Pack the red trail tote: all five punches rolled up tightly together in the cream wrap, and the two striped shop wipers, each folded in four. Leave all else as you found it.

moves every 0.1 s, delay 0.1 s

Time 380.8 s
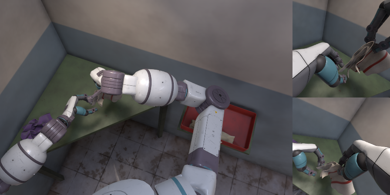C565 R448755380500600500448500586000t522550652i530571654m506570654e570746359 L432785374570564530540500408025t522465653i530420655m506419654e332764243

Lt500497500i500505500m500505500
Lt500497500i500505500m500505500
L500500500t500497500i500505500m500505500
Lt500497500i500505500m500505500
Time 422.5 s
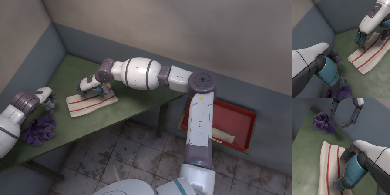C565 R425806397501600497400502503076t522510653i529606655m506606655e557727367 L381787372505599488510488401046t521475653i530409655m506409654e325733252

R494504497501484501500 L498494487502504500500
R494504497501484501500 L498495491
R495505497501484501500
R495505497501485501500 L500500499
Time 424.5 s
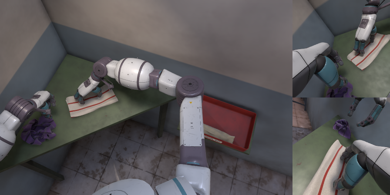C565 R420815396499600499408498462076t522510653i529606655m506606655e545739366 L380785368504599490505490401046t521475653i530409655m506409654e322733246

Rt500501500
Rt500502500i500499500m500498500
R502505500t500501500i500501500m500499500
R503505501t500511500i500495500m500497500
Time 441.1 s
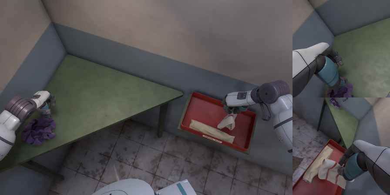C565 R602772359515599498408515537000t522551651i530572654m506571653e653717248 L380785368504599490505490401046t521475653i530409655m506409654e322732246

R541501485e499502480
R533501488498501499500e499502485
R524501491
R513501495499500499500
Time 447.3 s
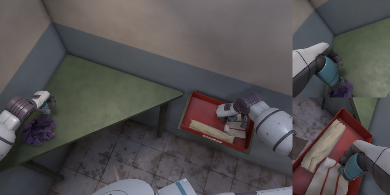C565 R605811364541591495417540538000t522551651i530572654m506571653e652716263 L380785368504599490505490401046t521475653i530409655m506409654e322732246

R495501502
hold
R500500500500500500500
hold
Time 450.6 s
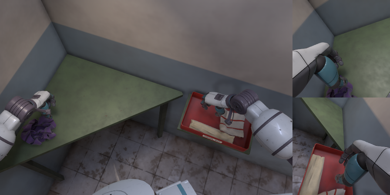C565 R579787368511599498429509570041t521527653i530588654m506588655e652719257 L380785368504599490505490401046t521475653i530409655m506409654e322731246

R488488502501507503500e500505500
R490491501501505502500e500505500
R495495500500503501500
hold
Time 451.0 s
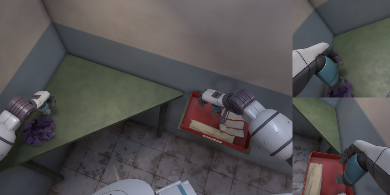C565 R574783369508600498436506576041t521527653i530588654m506588655e652720257 L380785368504599490505490401046t521475653i530409655m506409654e322732246

R500501500
hold
hold
hold
R494499500500501501500t500501500 L497503499501499500500t500497500
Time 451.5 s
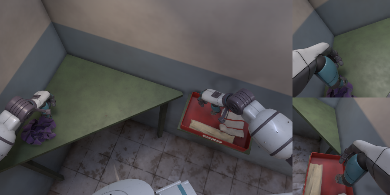C565 R574783369508600498436507576041t521527653i530588654m506588655e652720257 L380785368504599490505490401046t521475653i530409655m506409654e322732246

R486498501499501502500i500499500m500499500 L494506498t500494499i500503500m500501500
R477496501498502503500t501503500 L490509497502499501500t500498500i500501500
R472495501497502504500t501506499i500497499m500498499 L487512497503499501500i500501500m500502500
R469495501497502504500t500499500i500501500m500499500 L485514496503499501500
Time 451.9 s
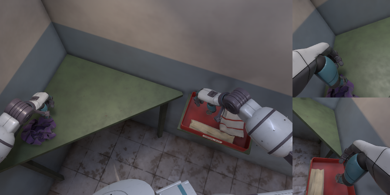C565 R566781369504600495438506578036t522530653i530587654m506587654e652719263 L377788367503600493507493400041t521472653i530411655m506410654e322733242

R469496501498502504500t500502500i500499500m500499500e497500522 L486514496503500501500t500501500
R469496501498503504500t500498501i500501501e497501521 L486513496504499501500
R469495501497503504500i500501500e497500523 L487514496504499501500
R469495501497502505500t500504500i500498500m500498500 L486513496504499502500
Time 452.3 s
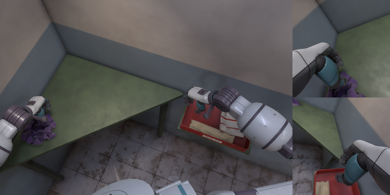C565 R554780369499600492440506580036t522530653i530587654m506586654e651718269 L372794365502600497508497400042t521473653i530411655m506411654e321735238

R469495501498502505500t500501500i500499500m500499500 L485512496503499502500
R469496501498502504500t500502500 L489511496502499501500
R469496501497502504500t500506499i500497500m500498500 L492508498502500500500
R469496501497502504500t499500500i500498500m500499500 L496508499502500500500
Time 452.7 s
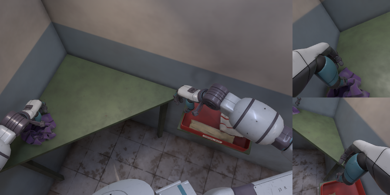C565 R541778369493599488442505581033t522532653i530586654m506585654e649717279 L366798364500600501509501400042t521473653i530411655m506411654e320736233

R469495501497503505500t500502500 L498511499
R469495501498503505500t500498500m500499500 L500515500
R469495502498502505500i500499500 L500518500e502505502
R469498504497502506500 L500521500e502504502
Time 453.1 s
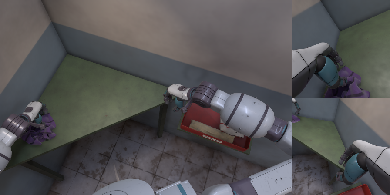C565 R528776369486598485445505583030t521534653i530584654m506584654e646715290 L365803364500600502509502400042t521473653i530411655m506411654e320738231

R470499506497503507500 L500521500
R471501508497504508500 L500522500
R471501508497503509500 L500520500
R471500508497503509500 L500516500
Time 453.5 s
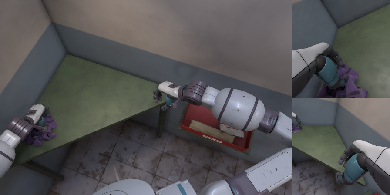C565 R515775372476595481448504585030t521533653i530583654m506583654e642714300 L365812364500600502509502400042t521473653i530411655m506411654e321741232

R471500508497504509500 L500512499t500498500i500502500m500501500
R470500508497504509500 L500506499t500496500
R470501508497503509500 L500504498t501488498i500507499m500503500
R470501508497503509500 L500504497t502478495i500513497m500507498
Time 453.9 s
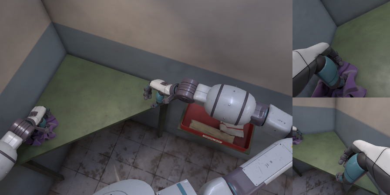C565 R502775375464590478452502588030t521533653i530583654m506583654e637713309 L365815364500600502509502400039t521472653i530413655m506412654e321743232

R470502509497504509500 L500503497t503473493i500516496m500509498
R470501509497504509500e487497521 L500502497t502480494i500513496m500508498
R471500508497503508500 L500501497i500509498m500506499
R471500508497503508500 L500501496t500494499i500506499m500505500
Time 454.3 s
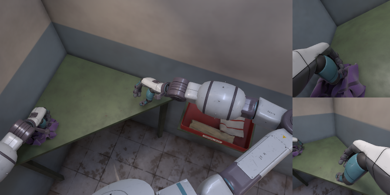C565 R489775378452584475456501590030t521533653i530583654m506583654e632713318 L366816363500600503509503400000t524445647i530429651m506422651e321743231

R471502507497504508500 L501500496t500495499i500505499m500504500
R476502506498503507500 L501500497t501494498i500507498m500505500
R483500505499502506500 L500501497t501493498i499508498m500505500
R492500502 L500500497t501492498i499509498
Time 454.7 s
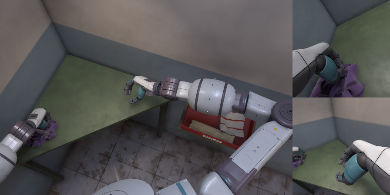C565 R477776381443578474460500591030t521533653i530583654m506583654e625713326 L366816361500600503509503400000t523444647i530431651m506428652e321743230

R498500500500501501500 L500500496t501491497i499510497m501504499
L500501496t502489496i500511496m501504499
L500501497i500512496m500504499
L501501497t502489496
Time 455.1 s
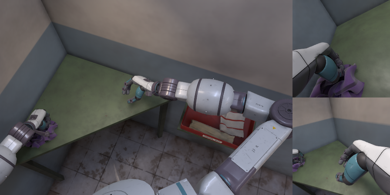C565 R476775381441577475461500592030t521533653i530583654m506583654e624714328 L366816360500600503509503400000t522443648i530431652m506432651e321743228

Lt502488496i500513496
L500501498m500502499
L500502499t502487495i499513495m500503500
Lt502486494i499514494
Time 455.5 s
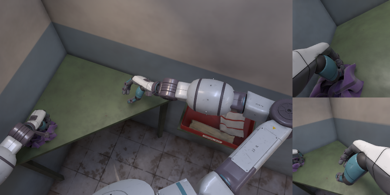C565 R476776381441577475461500592030t521533653i530583654m506583654e624714328 L366816359500600503509503400000t522443649i531431653m506433651e320743227

Lm500503499
Li499515494
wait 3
L500501500
L500498500
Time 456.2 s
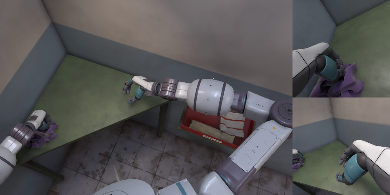C565 R476776381441577475461500592030t521533653i530583654m506583654e624714328 L366816359500600503509503400000t521443649i529431653m506435651e320743227

L501494501
L502487501
L503482501m501502500e498490503
L502480501
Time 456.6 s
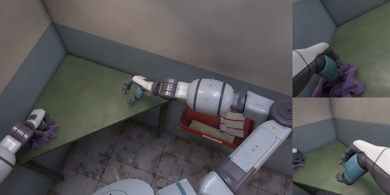C565 R476776381441577475461500592030t521533653i530583654m506583654e624714328 L367812359500600503509503400000t521443649i529431653m506435651e320742227

L502480502
L503480501t503485494m500502499
L503481501t500508504i501500501m499498503
L502485501t500506504i501502501m499500503
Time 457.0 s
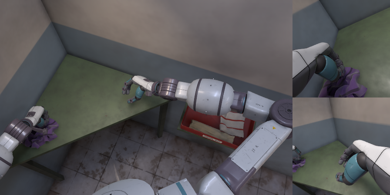C565 R476776381441577475461500592030t521533653i530583654m506583654e624714328 L368804359500600503509503400000t521443649i529431654m506435652e319738228

L501490501t500504503i500503501
L501494501i500505500
Lt501491497i499507497m501504498
Lt502484494i499511495m501506497
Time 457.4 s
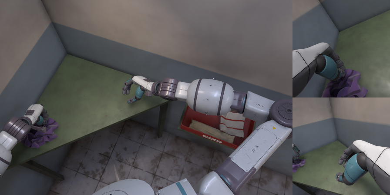C565 R476776381441577475461500592030t521533653i530583654m506583654e624714328 L368800360500600503509503400000t521449653i530434655m506435655e319737229

Lt502486495i500509496m500504498
Lt502490497i500507498m500502499
L500500499t501503500i500496501m500491502
L500500497500499500500t501520502i501476502m499472503
L500500495500498500500t501536502i501461502m500461501
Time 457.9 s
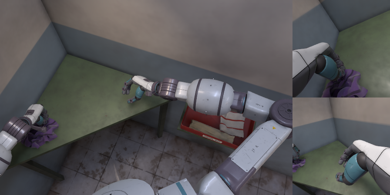C565 R476776381441577475461500592030t521533653i530583654m506583654e624714328 L368800360500600503509503400000t521448652i530431655m506432655e319737229

L500499494500497500500t500536501i500474500m500471499
L500499494500497500500t499525499i499483498m501485499
L500500494499497500500i499494498m500494499
L500501494t500504499
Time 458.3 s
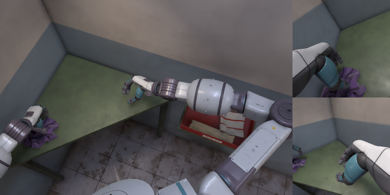C565 R476775381441577475461500592030t521533653i530583654m506583654e624714328 L368800357500600503513503401071t521488654i530397655m506397655e319737227

L500500494500498500500
L500500493500497500500
L500500493500497500500
L499500493500497500500
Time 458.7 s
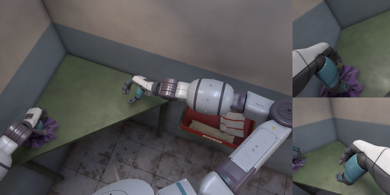C565 R476776381441577475461500592030t521533653i530583654m506583654e624714328 L368800355500600502517502401074t521489653i530394655m506395654e319737225

L499499494500497500500
L500499494499498500500
L500500494499498500500
L500500494500497500500
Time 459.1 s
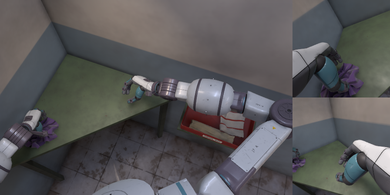C565 R476776381441577475461500592030t521533653i530583654m506583654e624714328 L368799352500600502520502402074t521489653i530394655m506395654e318737223

L500500494500497500500
L500499494500497500500
L500499494499498500500
L500500495499498500500
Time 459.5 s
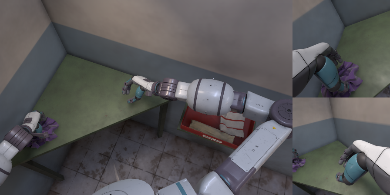C565 R476776381441577475461500592030t521533653i530583654m506583654e624714328 L368799349500600502525502403074t521489653i530394655m506395654e318736221

L500501496
L500504498500499500500
L500509499
L500515500
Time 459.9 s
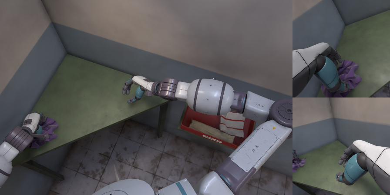C565 R476776381441577475461500592030t521533653i530583654m506583654e624714328 L368800348500600501526501404075t521489653i530394655m506395654e318737220

L500518500
L499520500e501504501
L500521500
L500520500
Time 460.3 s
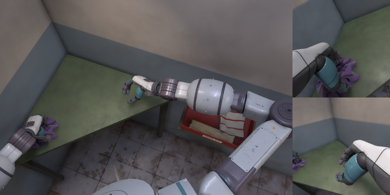C565 R476776381441577475461500592030t521533653i530583654m506583654e624714328 L368808348500600501526501404075t521489653i530394655m506395654e319739221

L501520499
L500516500
L500512500
L500506500
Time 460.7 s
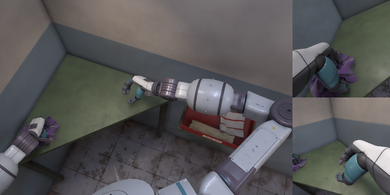C565 R476776381441577475461500592030t521533653i530583654m506583654e624714328 L368815348500600501526501404075t521489653i530394655m506395654e319742221

hold
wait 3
Lt500498500i500502500m500502501
L500502499t500495500m500501500
Lt501485500i500508500m500504500
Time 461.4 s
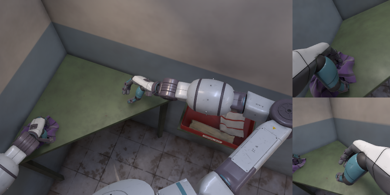C565 R476776381441577475461500592030t521533653i530583654m506583654e624714328 L368816348499600502526502404073t521489653i530395655m506395654e319742221

L500503498t501476497i500514499m500508499
Lt502472496i500517498m500510499
L500502499t502476495i500516498m500512499
L500502499500500500500t501488497m500511499
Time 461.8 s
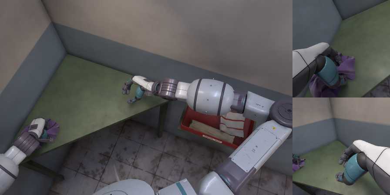C565 R476776381441577475461500592030t521533653i530583654m506583654e624714328 L368816348500600502526502404034t523462650i530412653m506404653e319742221

Lt500497500m500507500
L501501498t499505502i500498500m500502501
Lt498512504i500495502m500499502
L500501499500500500500t498516504i500493502m500498502
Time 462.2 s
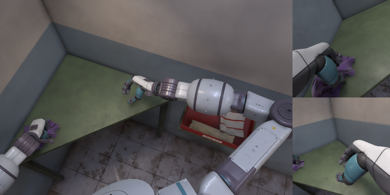C565 R476775381441577475461500592030t521533653i530583654m506583654e624714328 L368816347499600502526502403023t523459650i530417653m506413653e319743220

L500501499t499510502i500497501m500501501
Lt499507501m500501501
Lt500502501i500502500
L500502498i500500501m500499500
L500503498500500500500t501493499i500504499m500502499
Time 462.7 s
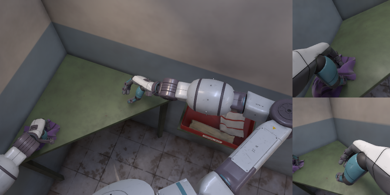C565 R476776381441577475461500592030t521533653i530583654m506583654e624714328 L368816347499600502526502403035t521469653i530413654m506413654e319742220

L500503498501500500500t501484496i500511497m500506498
Lt502475493i500516496m500509498
L500502499t502479493i500513496m500508498
Lt501487496i500509498m500506499
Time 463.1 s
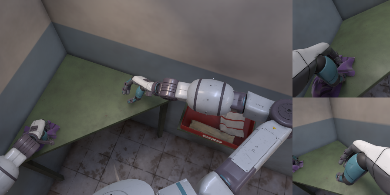C565 R476776381441577475461500592030t521533653i530583654m506583654e624714328 L368816346499600503526503404012t522453650i530424652m506419652e319743219

Lt501491497i500507498m500505499
L500500498501500500500t501491497i499508498m500504500
Lt501489497i499509498m500505500
L501501498501500500500t501489496i500510497
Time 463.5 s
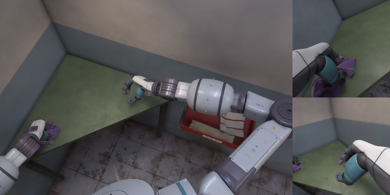C565 R476776381441577475461500592030t521533653i530583654m506583654e624714328 L368816346499600503526504404002t523448648i530427652m506423652e319743219

L501501499501500500500t502487496i500511497m501506499
L500501499501500500500i500513496m501506498
L500501499501500500500t501486495m501506498
L500501499502500501500i499514495m500507498
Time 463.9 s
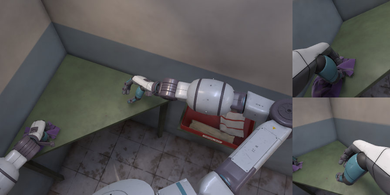C565 R476776381441577475461500592030t521533653i530583654m506583654e624714328 L369816345499600505526505404001t523448649i530427653m506425653e319743217

L500501499t501485494
hold
hold
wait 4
L500493500
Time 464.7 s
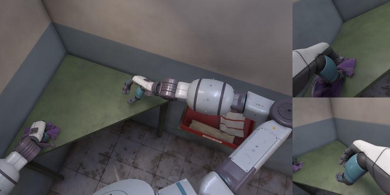C565 R476776381441577475461500592030t521533653i530583654m506583654e624714328 L369816345498600507526507404001t522448650i529427653m506426653e319743217

L501484501
L501472503e497487502
L502464503t502484494
L504460505499500499500
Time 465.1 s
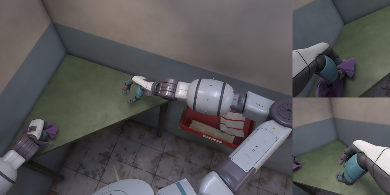C565 R476775381441577475461500592030t521533653i530583654m506583654e624714328 L369808346498600507526507404001t522448650i529427653m506426653e319740217

L507461507499500497500i500515495m501507497
L508461510499499496500
L509463512499499496500e499489514
L511464513500499496500e500489516
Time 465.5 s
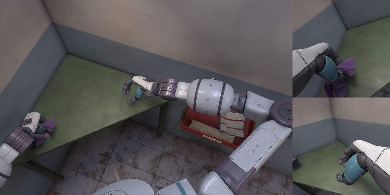C565 R476776381441577475461500592030t521533653i530583654m506583654e624714328 L372792349502600506527505404001t523448650i529427654m506426653e318736219

L511463512500499496500t502483493e500489516
L511463512499499496500
L510463512499500496500
L510463512499500495500
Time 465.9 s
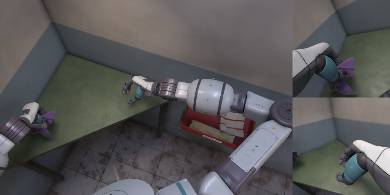C565 R476776381441577475461500592030t521533653i530583654m506583654e624714328 L377776354508600506528503404001t523448650i530427654m506426653e318731226

L510463512500499495500m500507497
L511463512500499496500
L511464513500499496500e502487518
L515468516500500495500
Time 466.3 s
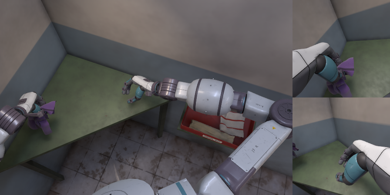C565 R476776381441577475461500592030t521533653i530583654m506583654e624714328 L382761359514599506529501404001t523448650i529427654m506427653e318728233

L517473520501500494500
L521478523501500494500
L522479525502499494500
L523480525502499493500
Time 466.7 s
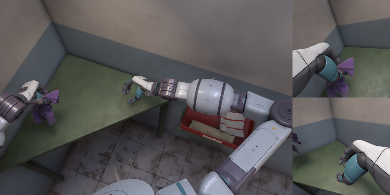C565 R476776381441577475461500592030t521533653i530583654m506583654e624714328 L389750367522597507529500404001t523448650i529427654m506427653e321725243

L523480525503499493500
L523480524503500494500e510496526
L523480524502500494500e510495526
L523480525502499493500e511496526
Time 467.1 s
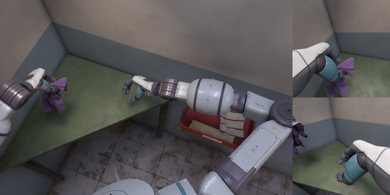C565 R476775381441577475461500592030t521533653i530583654m506583654e624714328 L399741378531595510530500405001t523448650i529427654m506427653e325724255

L522481524503499493500
L518484520503499495500
L513488514502500496500
L507493507501500498500
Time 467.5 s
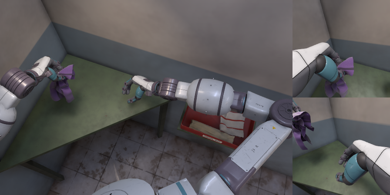C565 R476776381441577475461500592030t521533653i530583654m506583654e624714328 L408734387539591513531500405001t523448650i529427654m506427653e329723265

hold
L500500500
hold
hold
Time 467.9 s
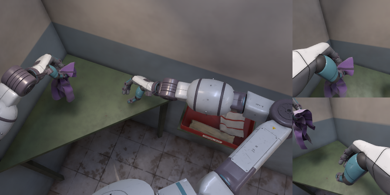C565 R476776381441577475461500592030t521533653i530583654m506583654e624714328 L409733388540591513531500405001t523448650i529427654m506427653e330723267

hold
hold
Li500515494
hold
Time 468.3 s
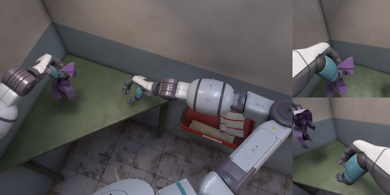C565 R476776381441577475461500592030t521533653i530583654m506583654e624714328 L409733388540591513531500405001t523448650i530427654m506427653e330723267

hold
hold
hold
hold
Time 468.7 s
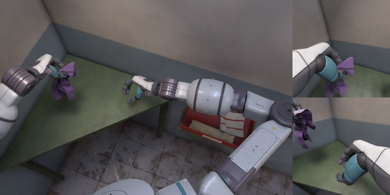C565 R476776381441577475461500592030t521533653i530583654m506583654e624714328 L409733388540591513531500405001t523448650i530427654m506427653e330723267

hold
hold
hold
hold
